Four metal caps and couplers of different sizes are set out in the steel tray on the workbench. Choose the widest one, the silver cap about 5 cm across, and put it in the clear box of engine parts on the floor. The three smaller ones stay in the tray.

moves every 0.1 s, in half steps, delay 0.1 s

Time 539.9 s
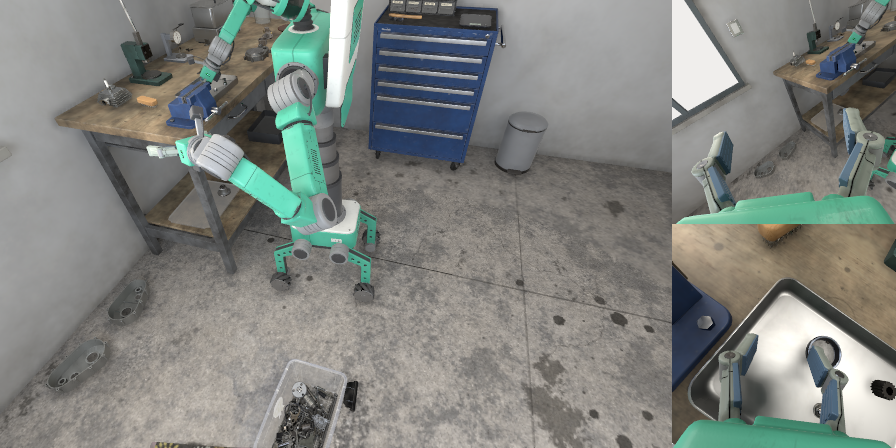C544 R349668635438578492487499599062e422586704 L403616447430523568571514569116e484670439

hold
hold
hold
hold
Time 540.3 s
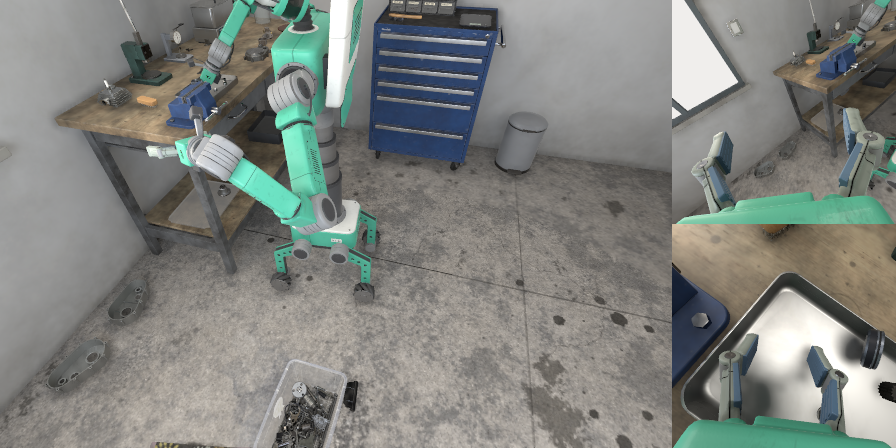C544 R349671635439579492487500599062e421587703 L402616447430524568572514569116e484670439

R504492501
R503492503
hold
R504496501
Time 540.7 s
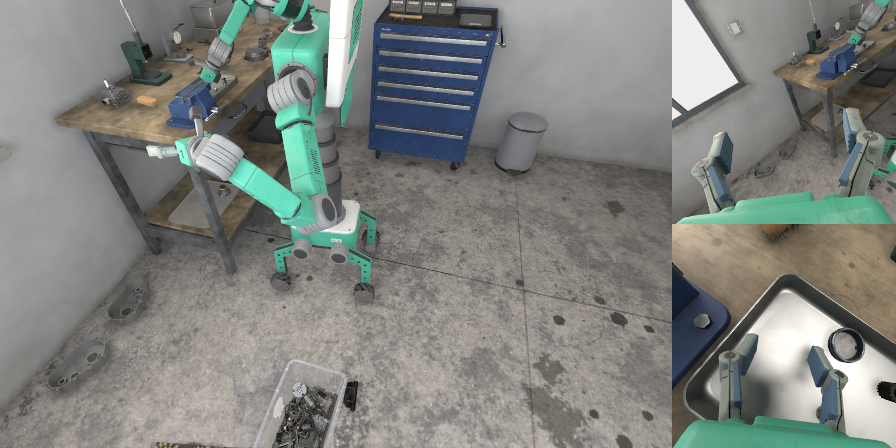C544 R349670635439579492487500599062e422587704 L403616447430523568572514569116e484670439

hold
hold
R502482501
R501466504500502500500
R497456514501512503500
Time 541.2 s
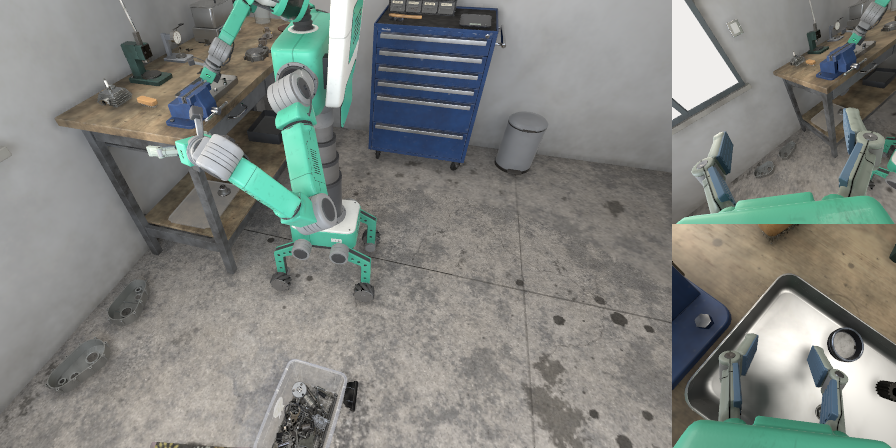C544 R349669635439579492487500599062e422586704 L403616447430523568572514569116e484670439

R491456527501522503500
R482470540499528502500
R476488551499530502500
R474500557501530503500
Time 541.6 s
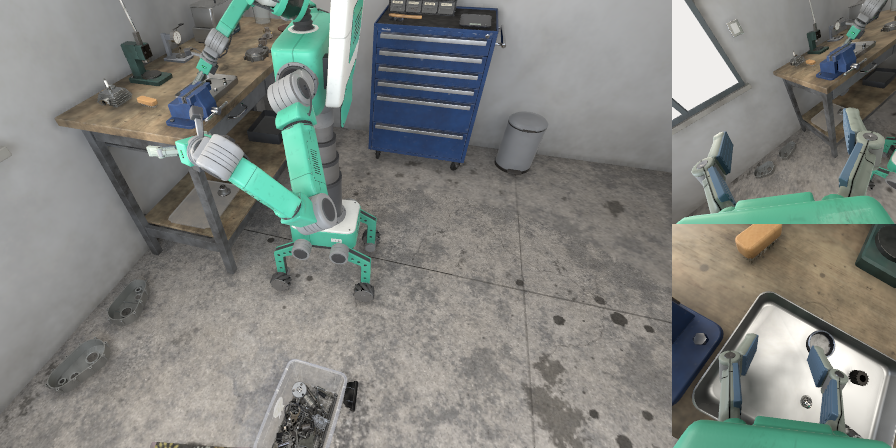C544 R347661641437578501501500600062e424581704 L403616447430523568571514569116e484670439

R477502556501530503500
R481500549501524503500
R485498537502516501500
R492498523500510500500
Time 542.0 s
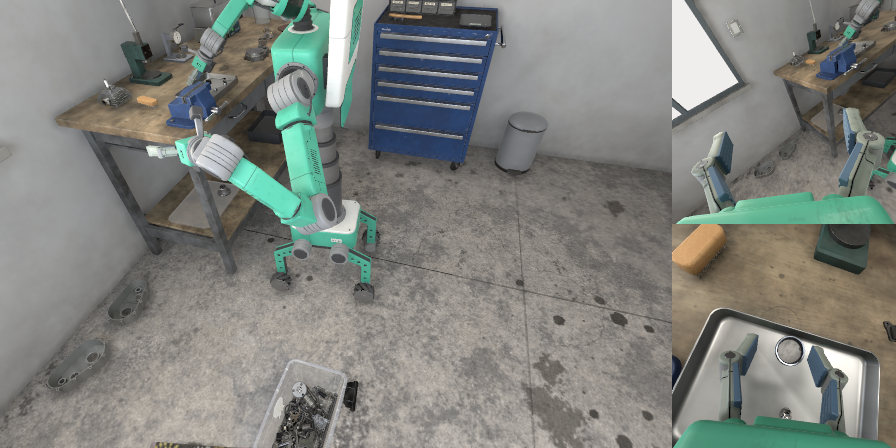C544 R341661652438577514522500598062e424583704 L403616447430523568571514569116e484670439

R496498511
hold
hold
hold
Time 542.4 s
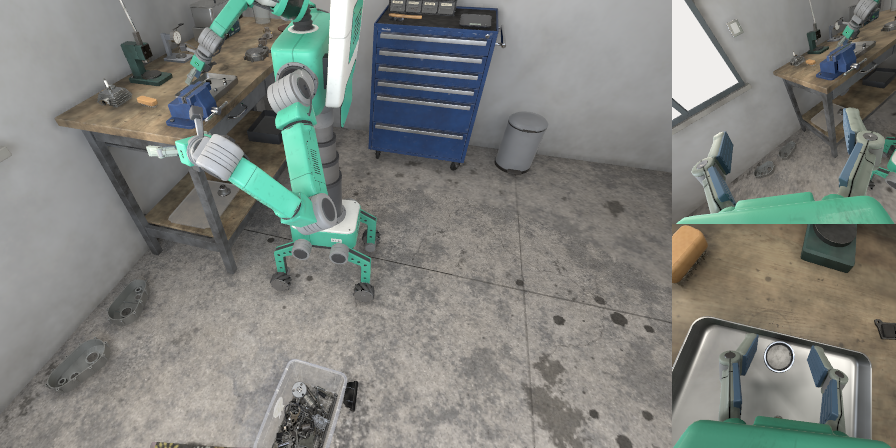C544 R340661655439577517526500597062e424583704 L403616447430523568572514569116e484670439

hold
hold
R502500501
hold
hold
R501498503
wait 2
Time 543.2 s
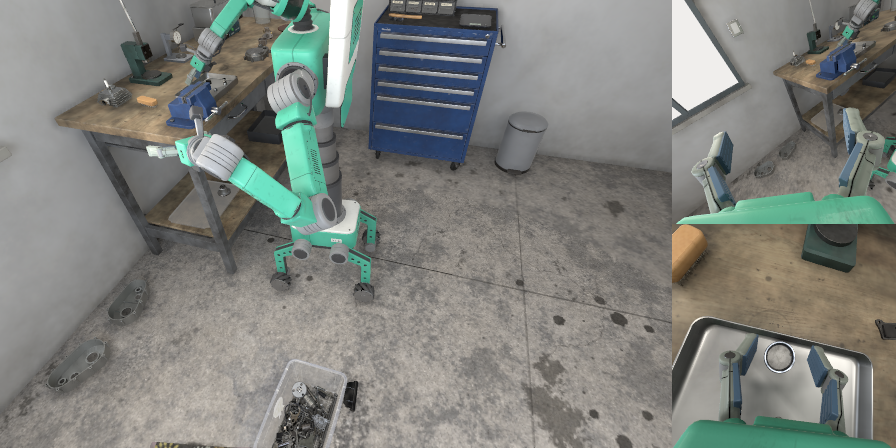C544 R339662655439577517526500597062e423583704 L403616447430523568572514569116e484670439

R503508499
R503522499
R503528499
R502528501
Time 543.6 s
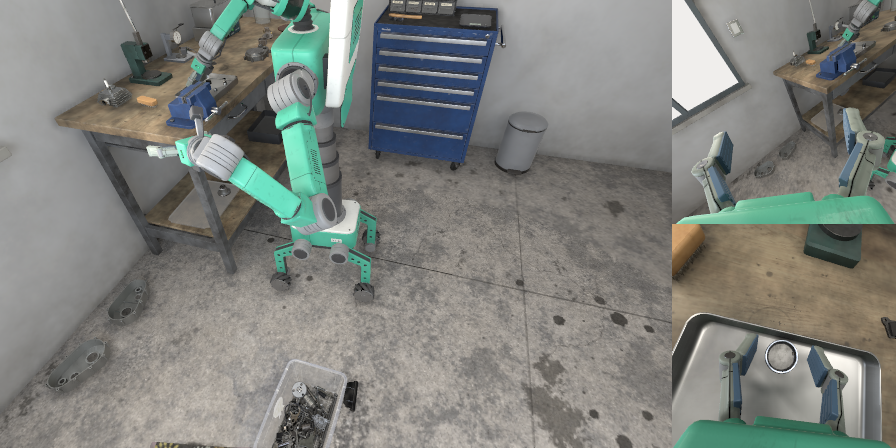C544 R339665655439577517526500597062e422585704 L403616447430523568571514569116e484670439

R504524501
R504516501
R504506501
hold
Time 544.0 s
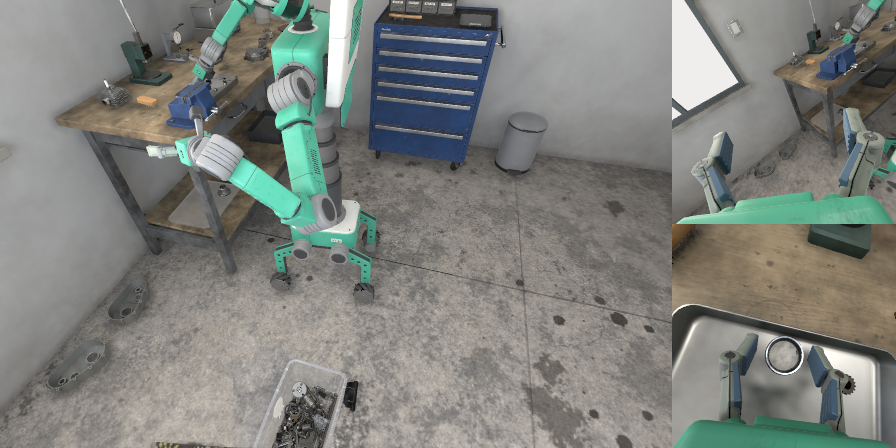C544 R340670654439577517526500597062e421588703 L403616447430523568572514569116e484670439

hold
hold
R501496503500498500472
hold
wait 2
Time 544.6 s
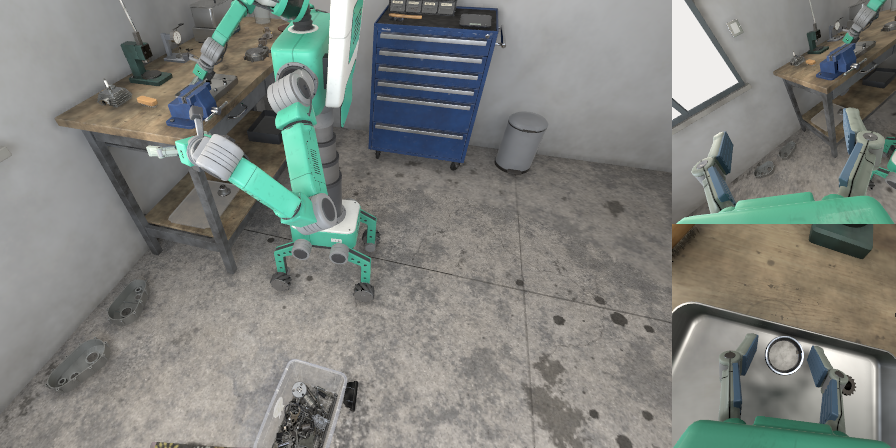C544 R340670654439577516525500597060e421588703 L403616447430523568572514569116e484670439

hold
hold
R504492501
R504482501
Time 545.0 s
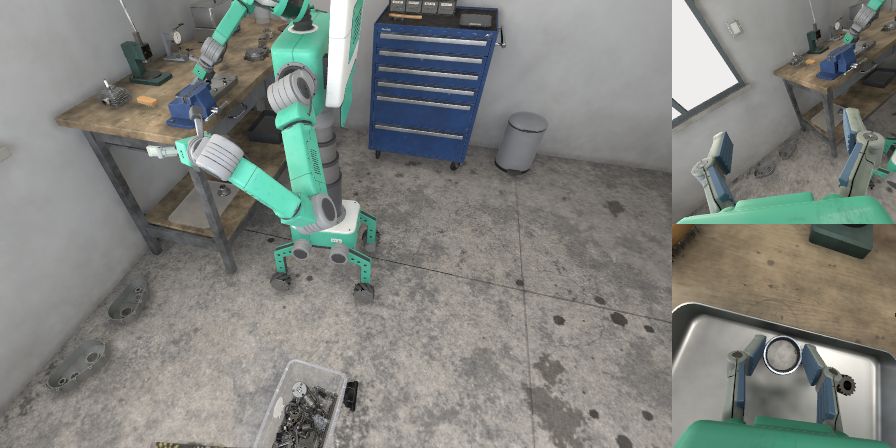C544 R340670654439577516525500597045e421588703 L403616447430523568572514569116e484670439

R508464503
R512444502
R519428500
R525416500498494499500
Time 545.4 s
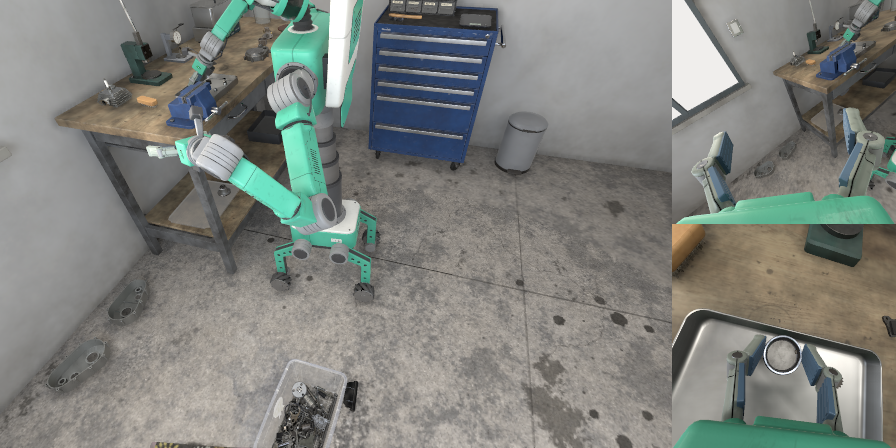C544 R341663655438577516525500597045e423584704 L403616447430523568572514569116e484670439

R535410501498488499500
R548414502500486500500
R559420501500486500500e555470531
R565428501501486498500e556476534
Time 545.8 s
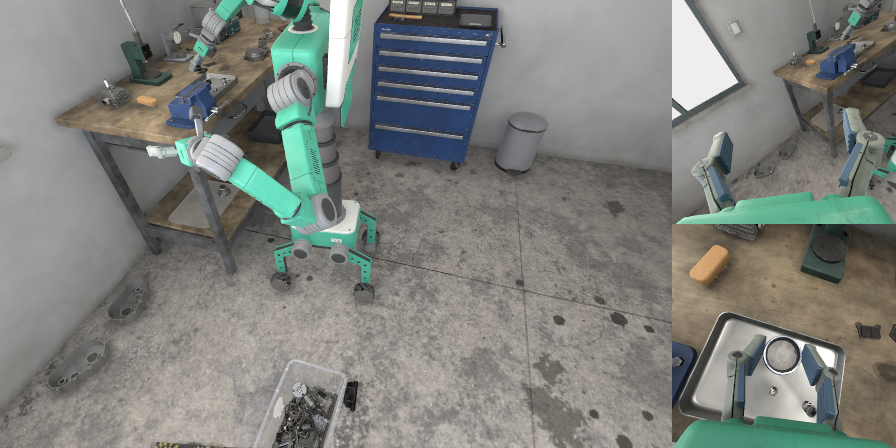C544 R348645654437577511518500598045e434574710 L403616447430523568572514569116e484670439

R573434502499486497500
R580442502499486497500
R580450502501488498500
R570458500501488498500
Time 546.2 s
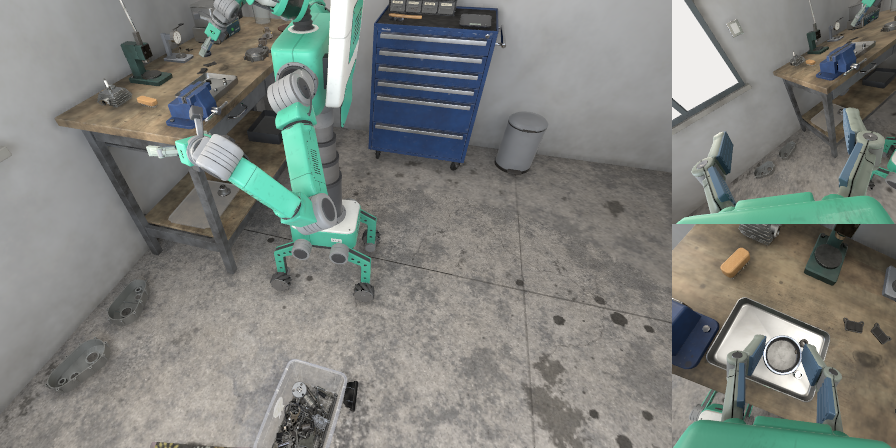C544 R363631654437578504507500600045e448570718 L403616447430523568572514569116e484670439

R557466500499490497500
R542476500498494499500
R527484501500496500500
R512492502
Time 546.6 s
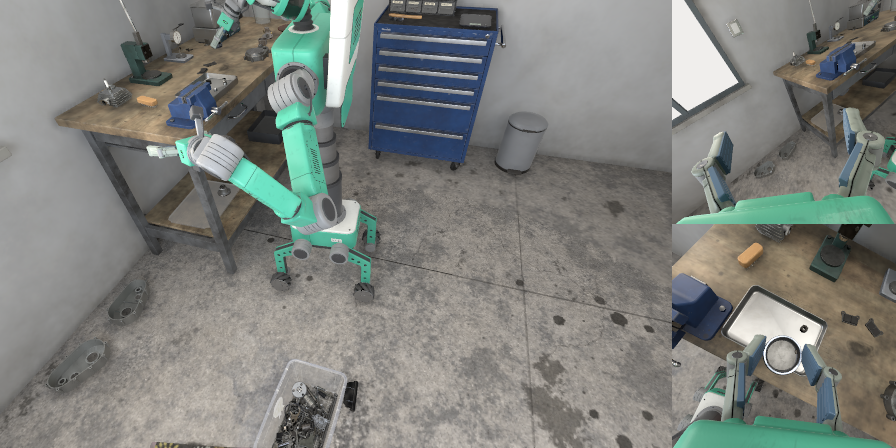C544 R376624654437578500500501600045e458568723 L403616447430523568572514569116e484670439

R504496501
hold
hold
B500500501
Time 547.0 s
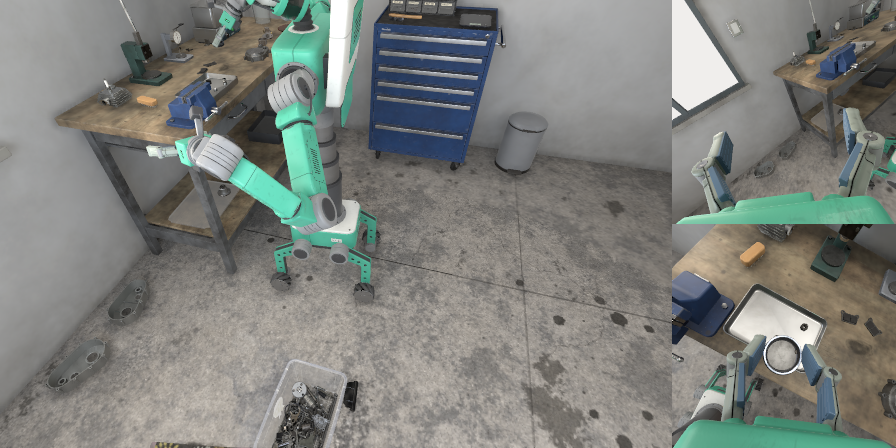C544 R377623654438578499499500600045e459568724 L403616447430523568572514569116e484670439

B499501505
B499503510
B498505516
B497506522
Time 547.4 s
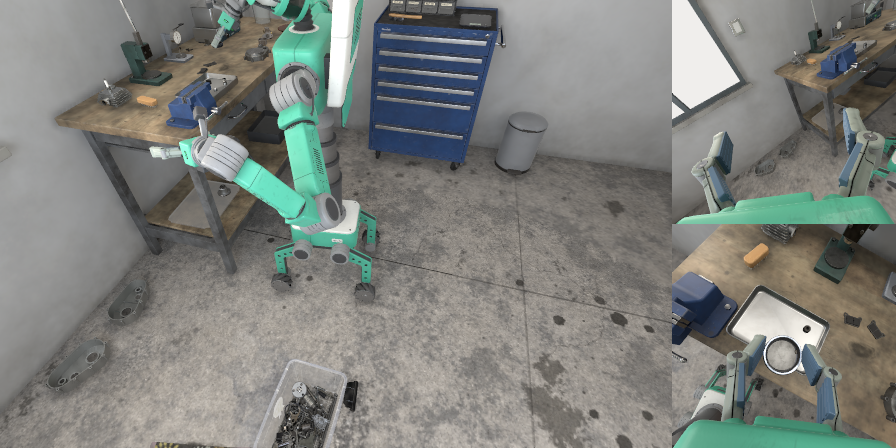C544 R376623651438578498497501600045e457568723 L406616445429524566570514570116e486670438

B496507528
B496509534
B495511539
B494512544
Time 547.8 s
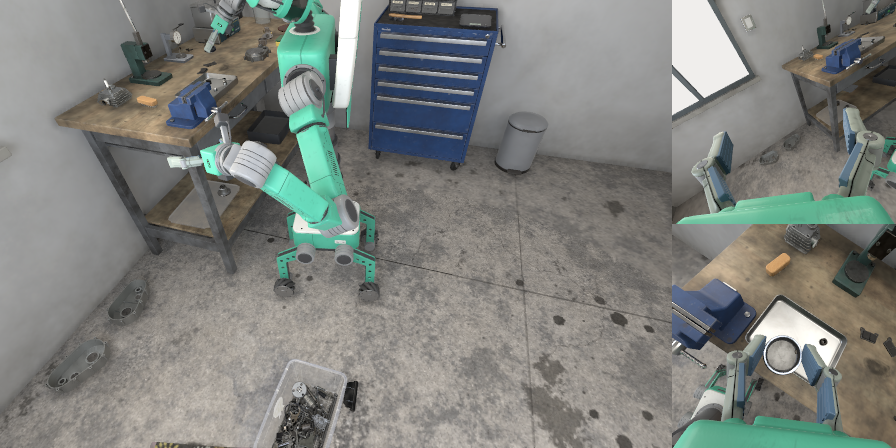C544 R371623637438578492488500599045e446568716 L420616435423523560563514576116e499670436

B493513549
B493514554
B492515558
B491516562
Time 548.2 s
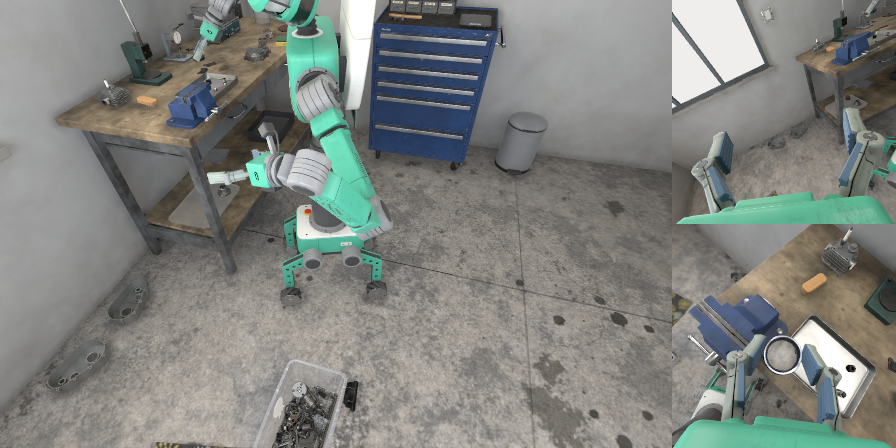C544 R366623613440578483473500596045e429568703 L445616420415523547551514585116e523670434

B491517566
B491518570
B490519573
B489520576
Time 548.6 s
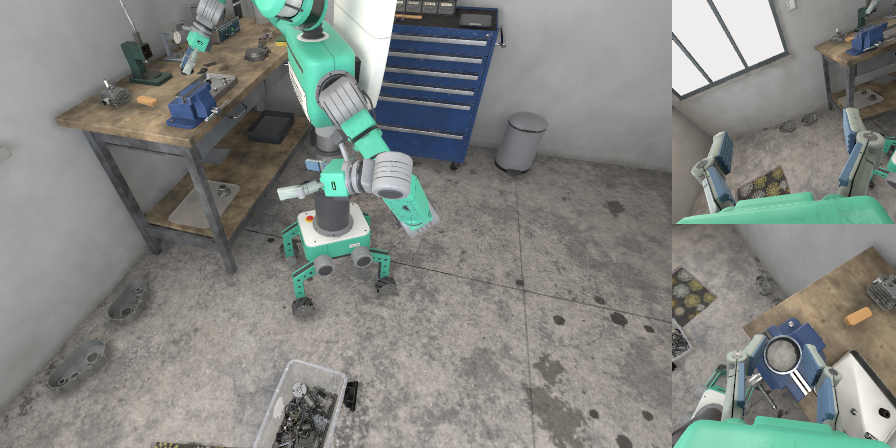C544 R365623580445578471454500589045e409568682 L482616408407523529532514594116e554670436

B488521579
B488521581
B488521582
B488522584
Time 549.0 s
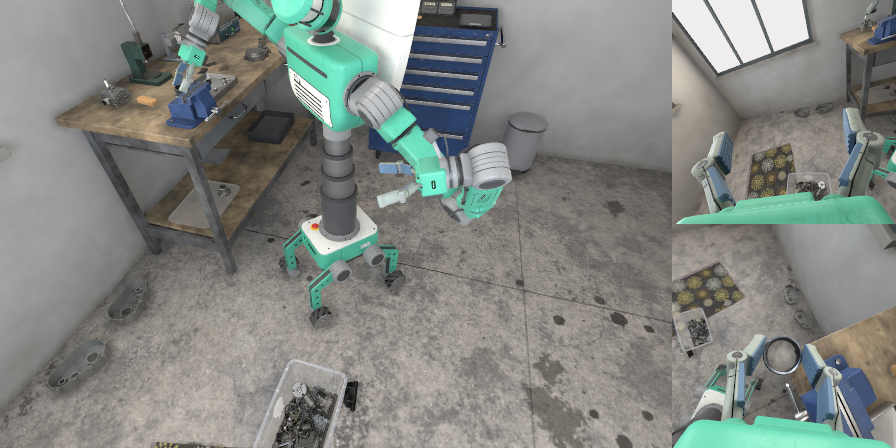C544 R373623541453578459434500575045e391568652 L528616403403523505509514599116e590670448

B488522584
B488522585
B488522585
B488522586
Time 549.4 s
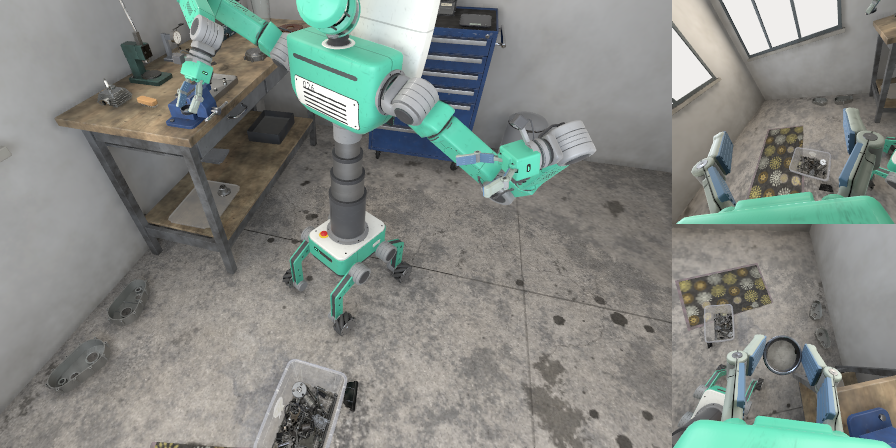C544 R391623504466578448417500556045e380568616 L577616410405523480483514598116e625670469

B488522584
B488521583
B488521581
B489520579
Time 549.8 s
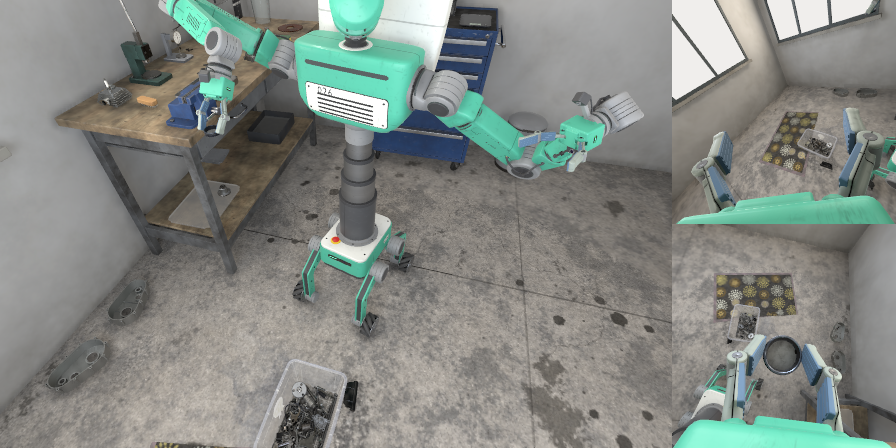C544 R418623473480578441405500533045e379568578 L621616429413523457459514590116e653670499

B489520577
B489520575
B490519571
B491517568
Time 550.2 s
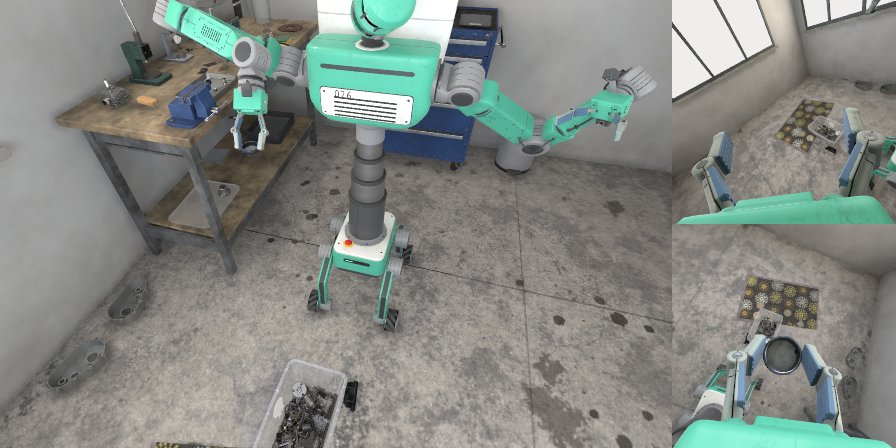C544 R448623452494578438400500510045e386568544 L657616456425523438439514578116e672670532

B491516564
B492516560
B492515556
B493514552
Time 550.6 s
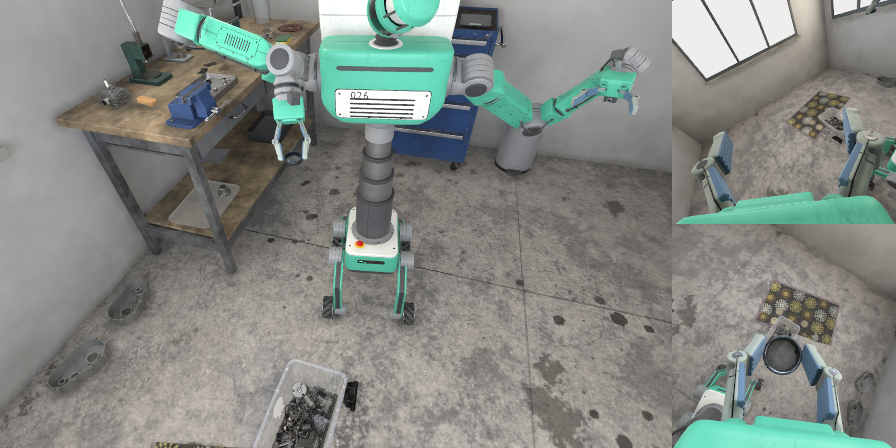C544 R477623439506578438400500491045e398568518 L680616484439523425425514565116e681670562

B494512547
B495511541
B495509536
B496508531
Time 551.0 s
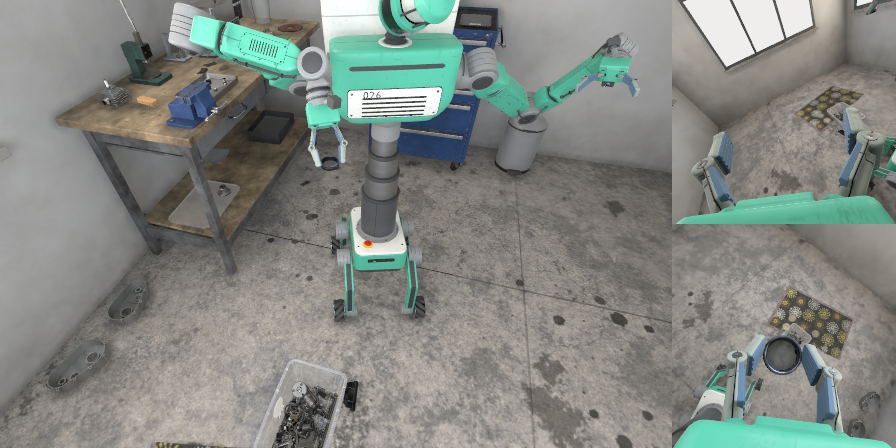C544 R498623434515578439403500477045e410568500 L694616506450523417417514554116e683670585

B497507525
B497505519
B498504514
B499502508
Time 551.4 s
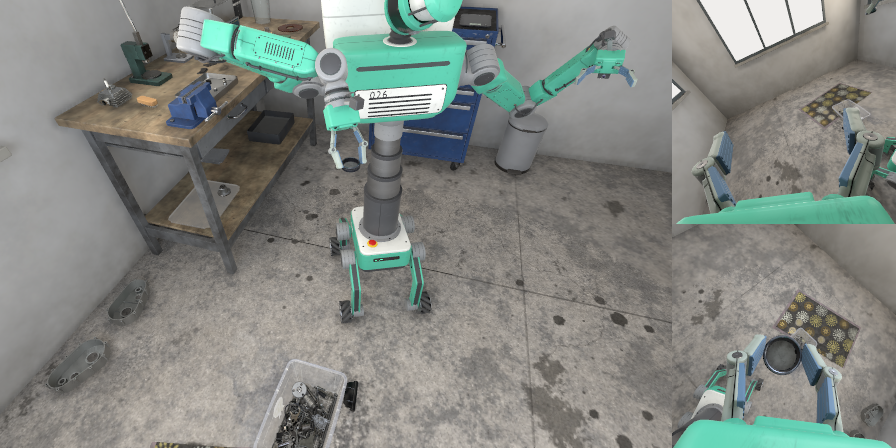C544 R510623433519578441405500470045e418568491 L699616518456523413413514548116e683670598

B501500504
B504497510
B509495522
B515492535
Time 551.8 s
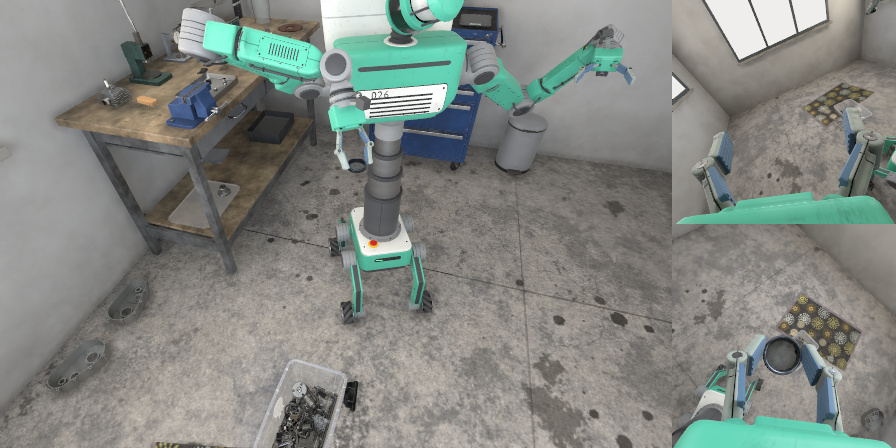C544 R513623431521578441406500467045e420569487 L700616522458523412412514545116e683670601

B520489547
B523487557
B527486565
B529485571
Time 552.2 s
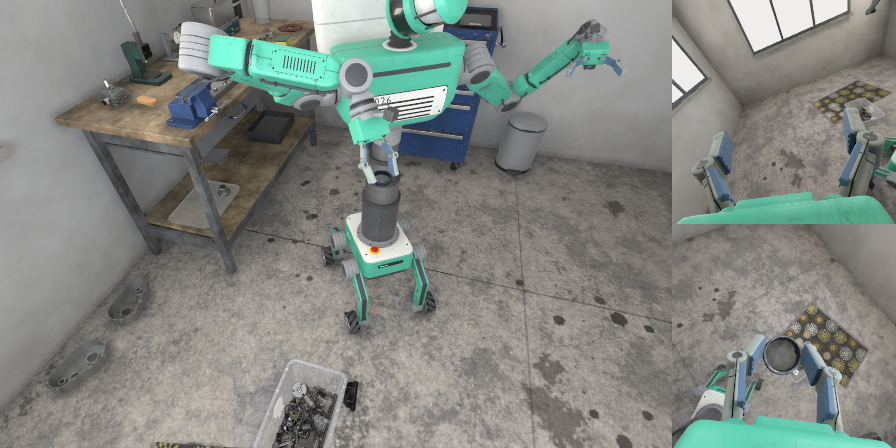C544 R529623417529578445412500453045e427569462 L700616536472523407406514531116e672670610

B531484574
B531484575
B530485572
B528486568
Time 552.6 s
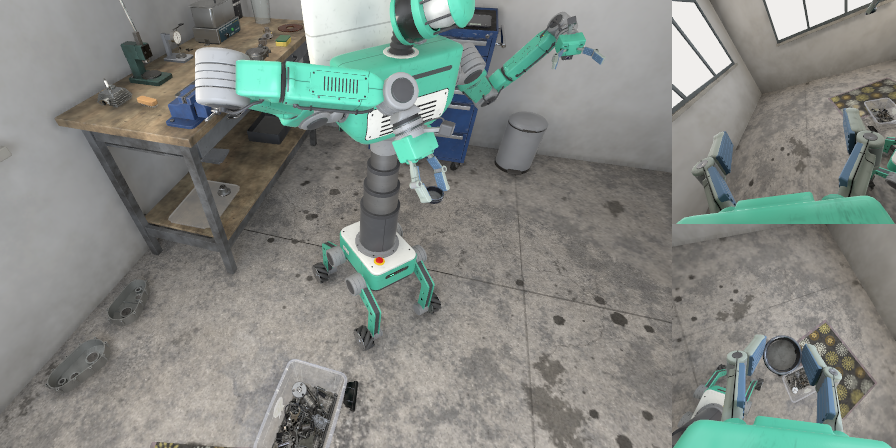C544 R556623402541578453424500435045e447568424 L696616556494523403401514510116e653670622

B525487561
B521489552
B516491541
B512494529
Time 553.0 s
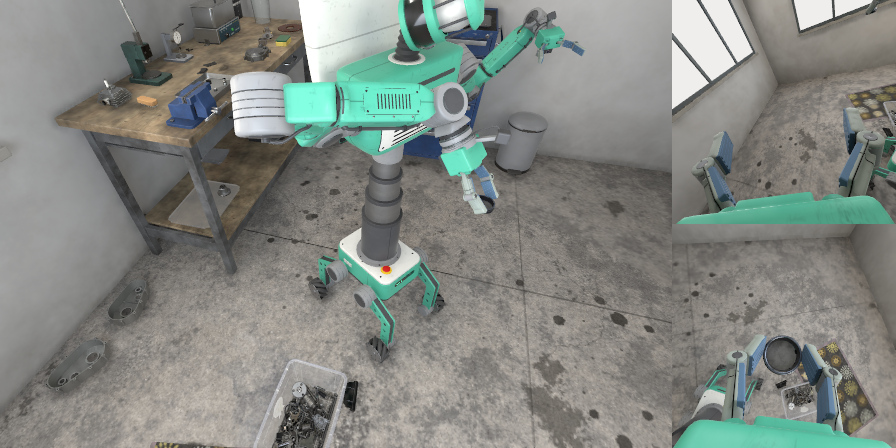C544 R579623395549578461437500422045e470568396 L691616571511524403401514492116e635670629

L497498503 B506497515
hold
hold
hold
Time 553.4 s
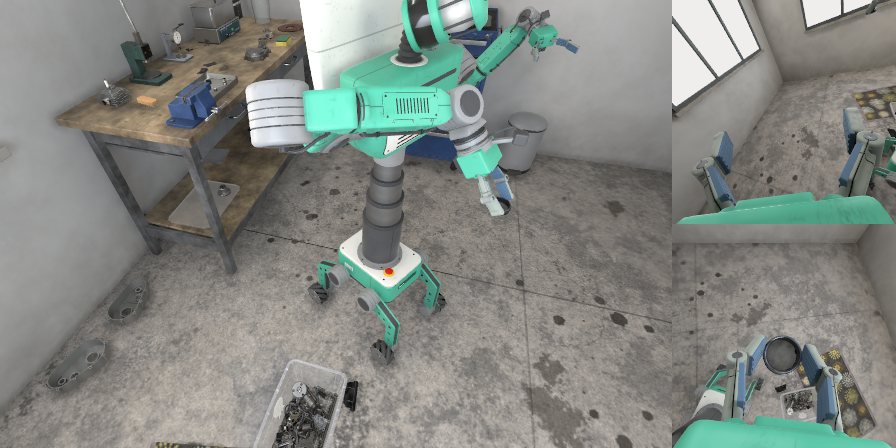C544 R585623394550578463440500420045e478568388 L689616574515523404402514488116e629670630

hold
hold
hold
hold
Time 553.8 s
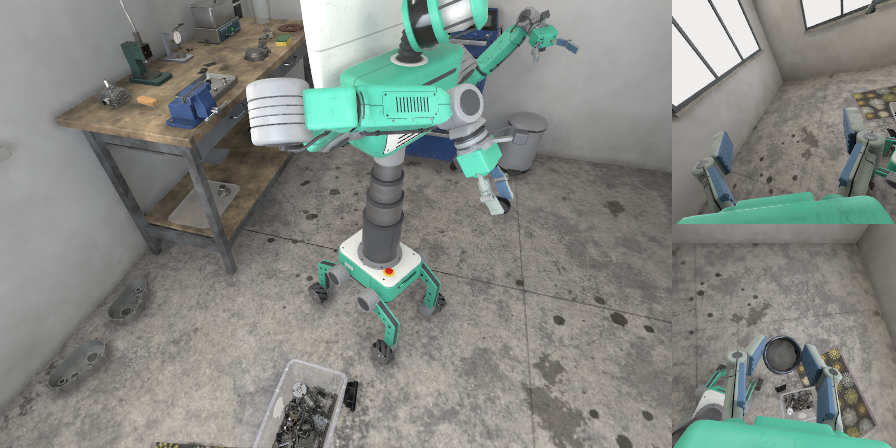C544 R585623394550578463440500420045e478568388 L689616574514523404402514488116e629670630

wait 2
R496500499 L496498499
R496506501e502508499 L496504501e500508500
R498514501e503516501 L498514501e502518499
R498524501e503526501 L498524501e502528499
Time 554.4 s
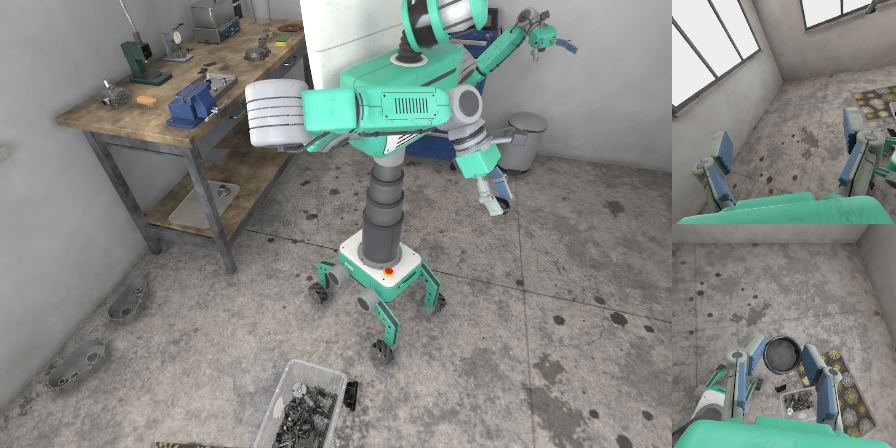C544 R585624394550578463440500420045e477569388 L689617574514523404402514489116e629671630

R497532499e503534501 L497530499e502534499
R496540499e502540499 L496538499e498542501
R496546499e504544499 L496546499e496546499
R498548501e504544499 L496548501e495548497
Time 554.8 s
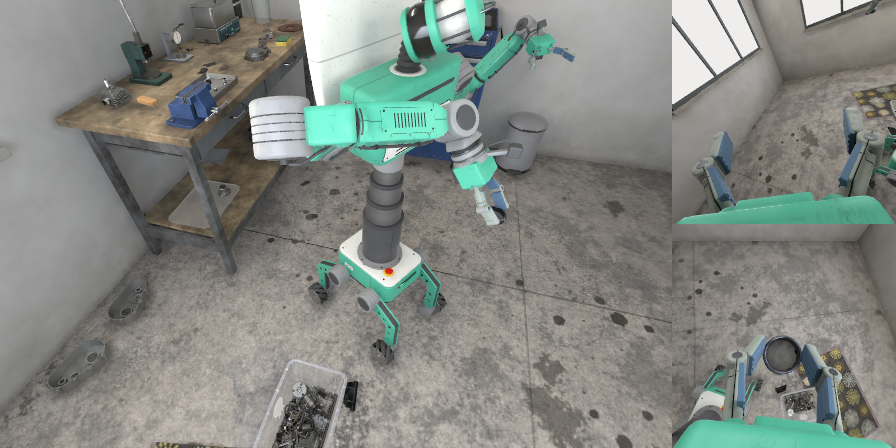C544 R585631394550578463440500420045e478576388 L689625574515523404402514488116e629678630

R498544501e504542499 L498544501e497544499
R498540501e502540499 L498540501e500542500
R496538501e502542499 L498538501e502540499
R496538501e502540499 L496536501e500540500
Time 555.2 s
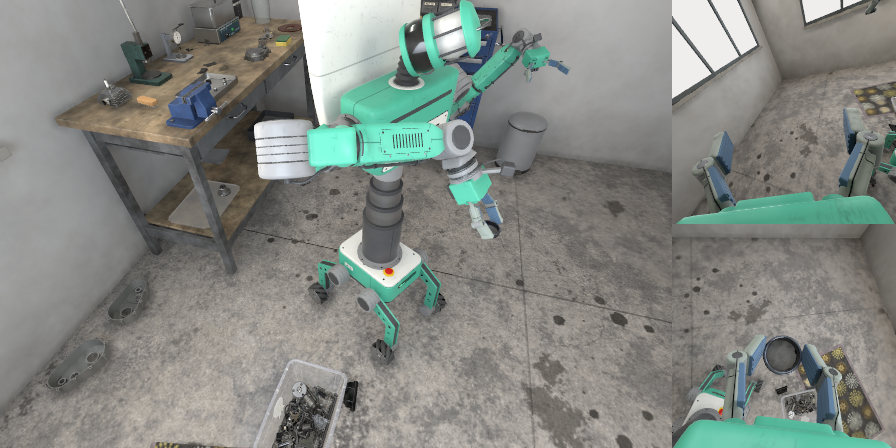C544 R585642394550578463440500420045e478586388 L689635574514523404402514489116e628688630

R497536499e502538499 L496534499e500538500
R497536499e503538501 L496534499e502538499
R496538501e503540501 L498536501e502540499
R496538501e503540501 L498536501e503540501
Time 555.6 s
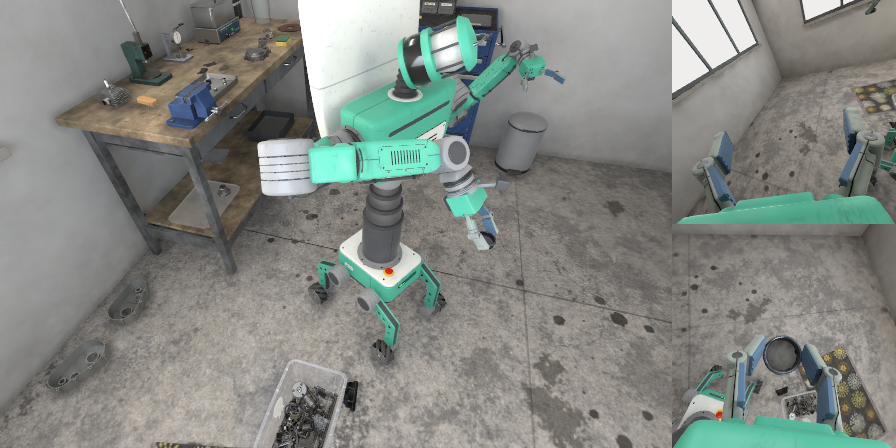C544 R585651394550578463440500420045e478595388 L689644574514523404402514488116e628697630

R498538501e502540499 L498538501e500540500
R497536499e502540499 L496536499e500540500
R497536499e500538500 L497534499e500538500
R496534499e501538502 L498532501e503538501
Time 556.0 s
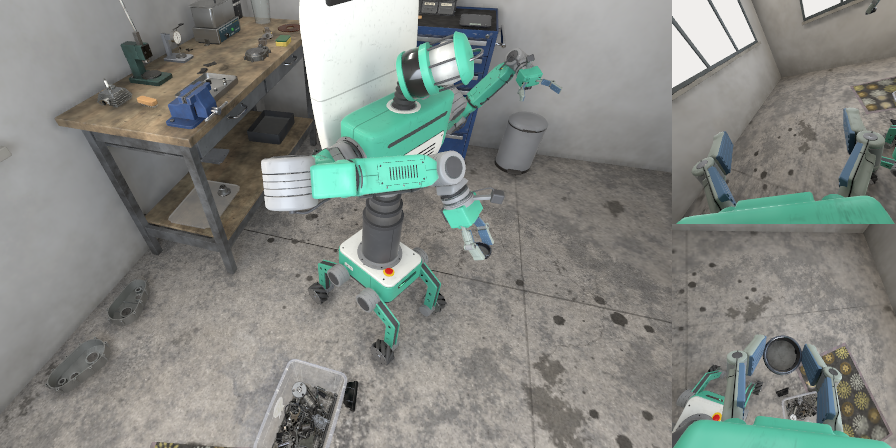C544 R585660394550578463440500420045e478604388 L689653574514523404402514488116e628706630

R496536501e503540501 L498536501e503540501
R498542501e502542499 L496542501e500544500
R498542501e502542499 L496540499e500544500
R498540501e502542499 L497538499e500542500
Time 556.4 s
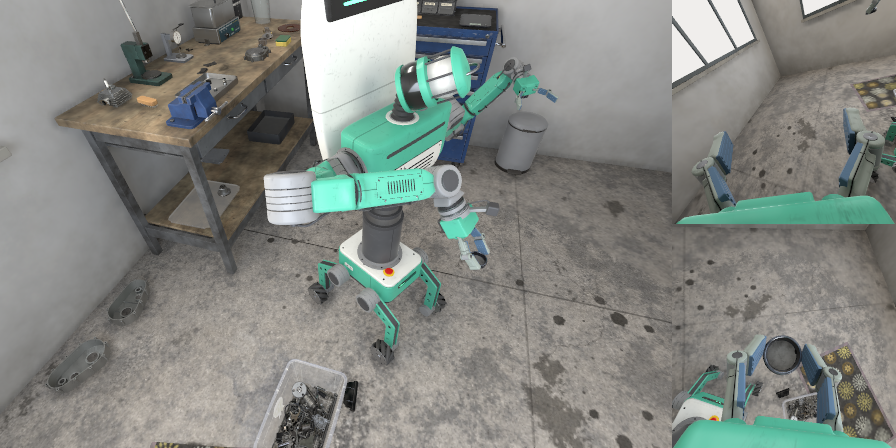C544 R585669394550578463440500420045e478613388 L689662574514523404402514488116e628715630

R497538499e502542499 L498538501e500542500
R497538499e502540499 L498538501e500540500
R496536501e502538499 L498536501e500540500
R496536501e502538499 L496534499e500538500
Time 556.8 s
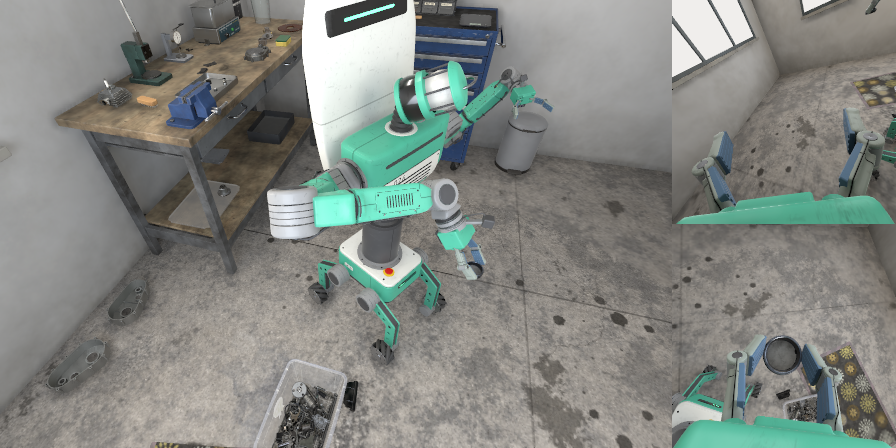C544 R585678394550578463440500420045e478622388 L689671574515523404402514488116e628724630

R498534501e503538501 L496534499e500538500
R497530499e501536502 L498528501e505536503
R498522501e499532504 L498520501e508528504
R498512501e501520502 L498510501e505518503
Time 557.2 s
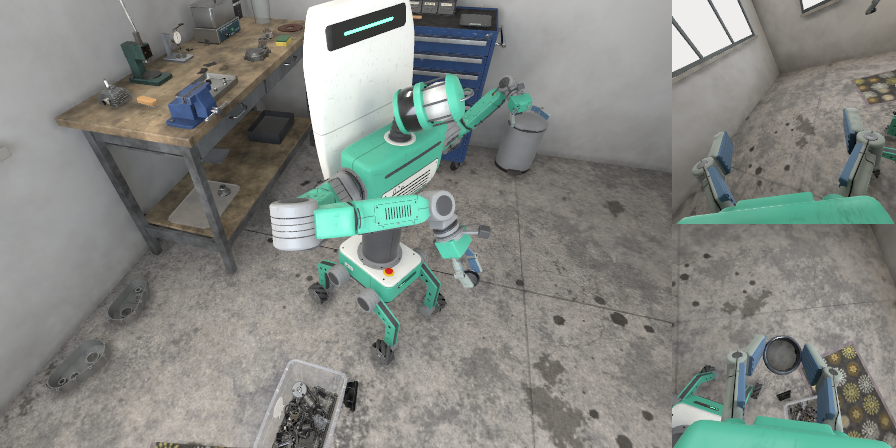C544 R585686394550578463440500420045e478630388 L689679574515523404402514488116e629732630

hold
hold
hold
hold
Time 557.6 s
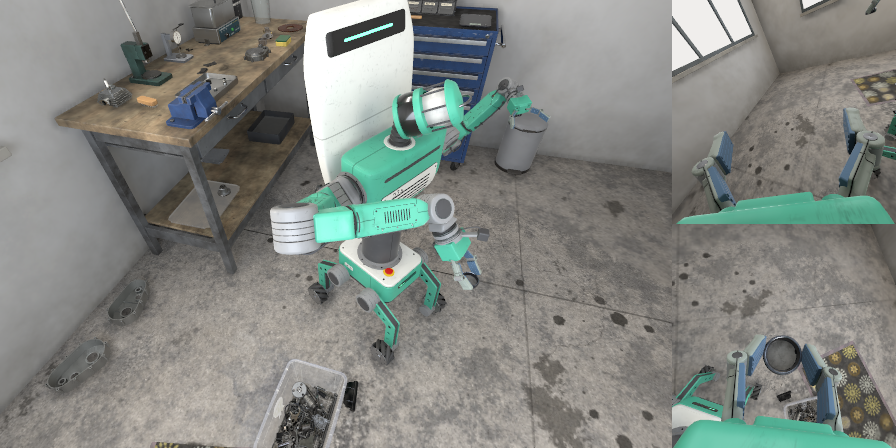C544 R585687394550578463440500420045e478633388 L689681574515523404402514488116e630734630

hold
E500462
hold
hold
hold
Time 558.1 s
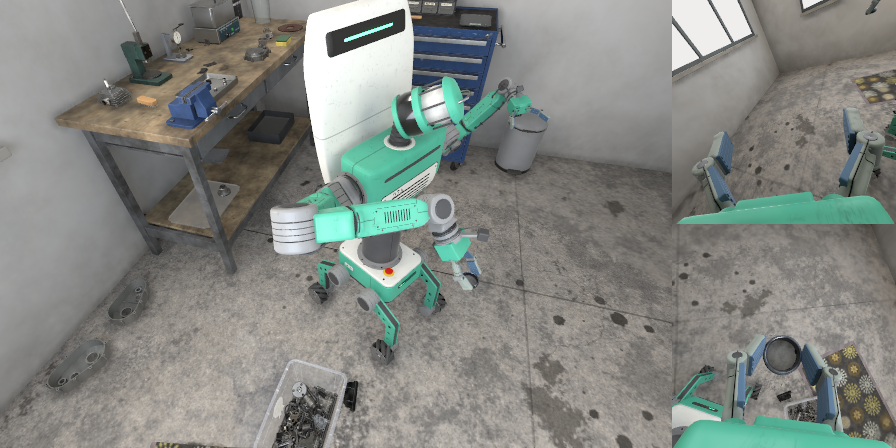C544 R585688394550578463440500420045e478633388 L689681574515523404402514488116e629734630

hold
hold
R489520493500506500500
R482548485500512500500
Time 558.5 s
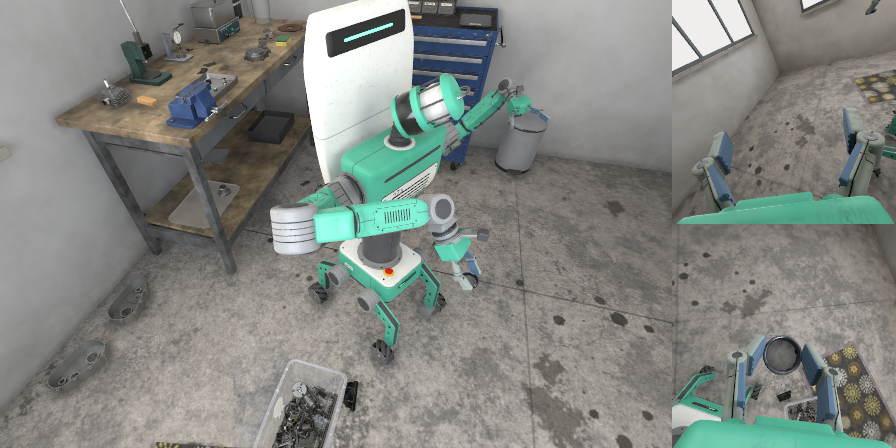C544 R585688394550578463440500420045e478633388 L689681574515523404402514488116e629734630

R476574478502516499500
R471590476502520499500
R466598473502522499500
R462598475503522501500
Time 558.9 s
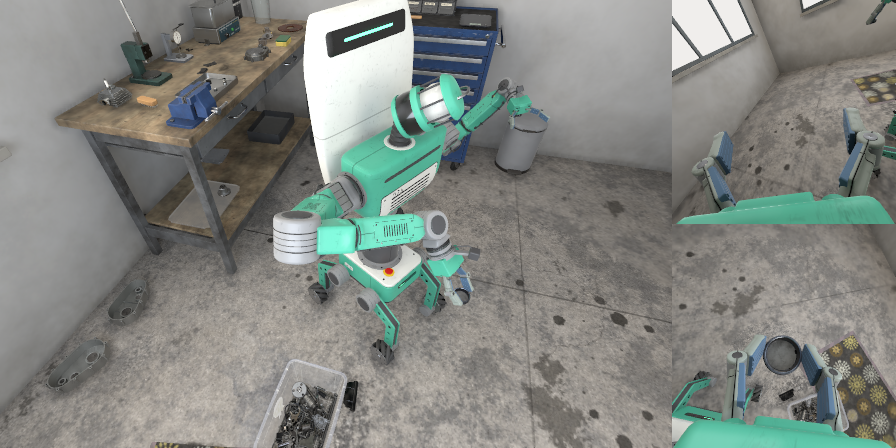C544 R580703390546578458431501428045e478638385 L689681574514523404402514488116e629734630

R461596477503522501500
R460596480500524500500
R456596483500524500500e511556475
R453594486502522499500
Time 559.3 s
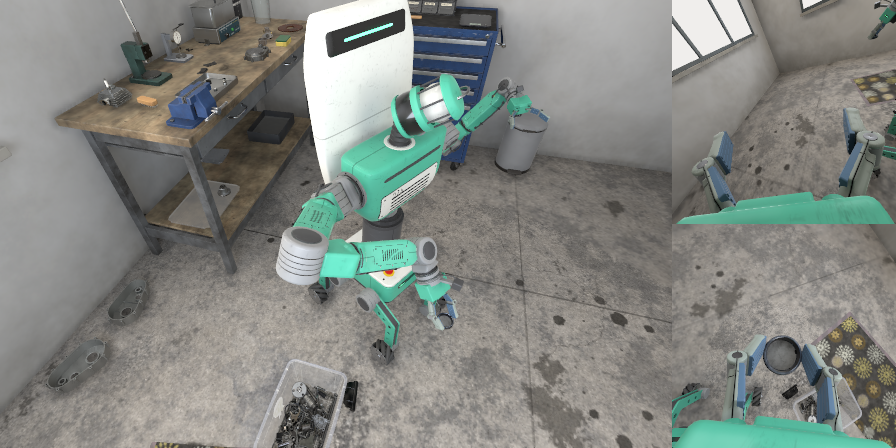C544 R572725385537579452420502441045e481648380 L689681574514523404402514489116e629734630

R449594487503522501500
R446592490503522501500
R445590493502522499500
R443592494502524499500
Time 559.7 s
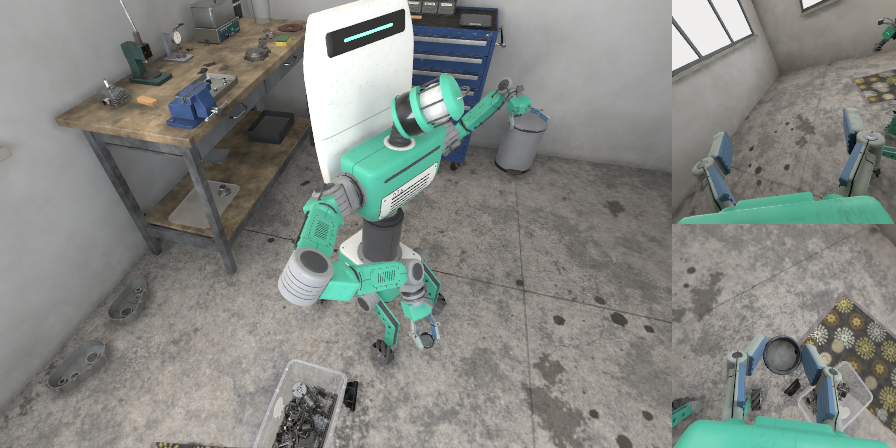C544 R562746382528580447411502455045e481661376 L689681574514523404402514489116e630734630

R440590497503524501500
R439588499503522501500
R435584502502522499500
R434584503502522499500
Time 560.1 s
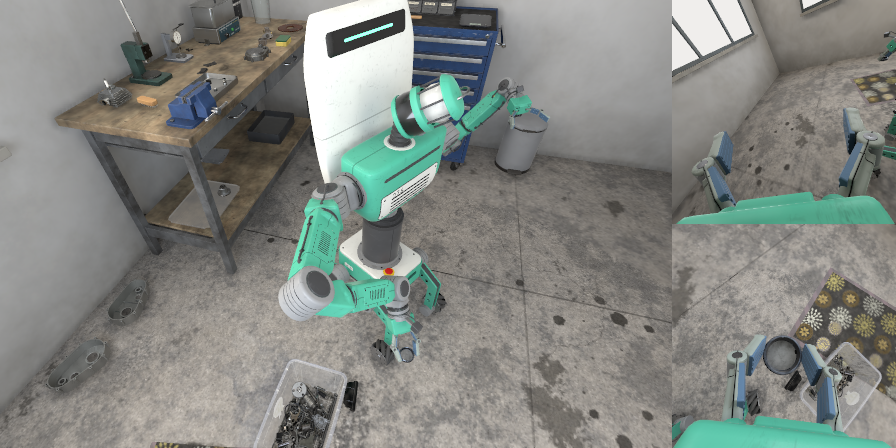C544 R549766381519581445404502471045e481674374 L689681574514523404402514489116e630734630

R430584504503522501500
R429580507503522501500
R427578509502522499500
R423576511500522500500
